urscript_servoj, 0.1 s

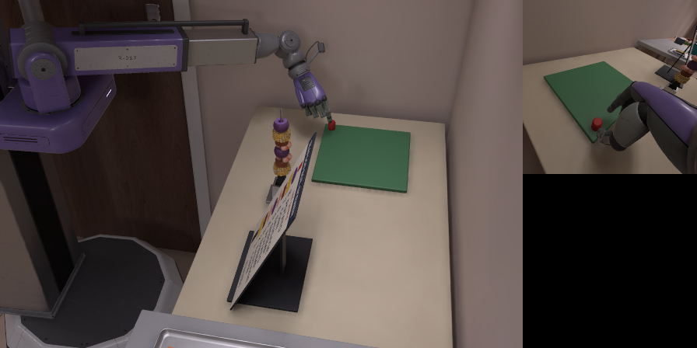R joints -28 81 176 -43 -70 116, 747 237 65, 36 14 -92, 36 -93 0, 17, tips 15 22 122, 15 73 123, 6 36 87, -9 32 79, -18 32 70. Torso joints 628. Base. Camera 804 -1246 1030, -13 77 -63, 99 15 -3
servoj([-0.4940, 1.4123, 0.176, -0.7480, -1.2188, 2.0318])
rq_move(208)
set_thumb([0.015, 0.022, 0.122])
set_index([0.015, 0.073, 0.123])
set_middle([0.006, 0.036, 0.087])
set_ring([-0.009, 0.032, 0.079])
set_little([-0.018, 0.032, 0.070])
set_torso([0.628])
set_base([0.000, 0.000, 0.0000])

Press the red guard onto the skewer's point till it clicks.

servoj([-0.4941, 1.4121, 0.176, -0.7470, -1.2184, 2.0322])
rq_move(207)
set_index([0.015, 0.074, 0.123])
set_ring([-0.009, 0.031, 0.078])
set_little([-0.017, 0.033, 0.070])
